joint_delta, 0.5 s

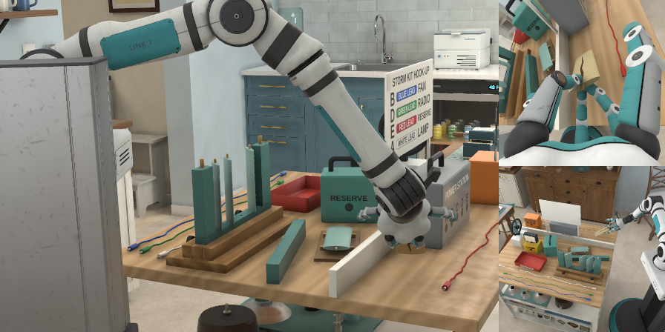R joints 93 67 78 74 60 39, 241 -638 133, 83 -13 -54, -54 5 -84, 7, tips 0 -11 146, 89 -29 145, 7 9 146, -7 9 146, -89 -29 145. Torso joints 867. Base. Camera -1334 -474 620, 97 9 -21, 8 -100 -4

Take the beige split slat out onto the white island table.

R505559452508504502493t500516490i500500500m494488493r507489493l500500500
